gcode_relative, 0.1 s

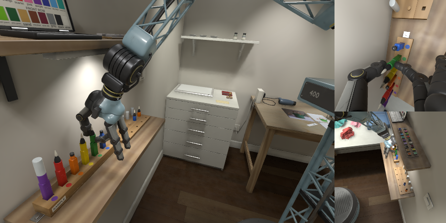R 875 -49 117, 44 -13 -89, -88 15 -46, 19, tips 0 -22 176, 30 119 162, 0 20 177, -30 119 162. Base. Camera 643 451 443, -3 -91 -41, -100 0 7

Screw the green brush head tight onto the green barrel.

G91 G1 X0.0 Y0.0 Z0.0 A3.9 B-0.7 C-7.6 S3.5
M100 (index) 0.0 -2.9 2.3
M100 (middle) 0.0 -1.0 0.2
M100 (ring) 0.0 -2.9 2.0
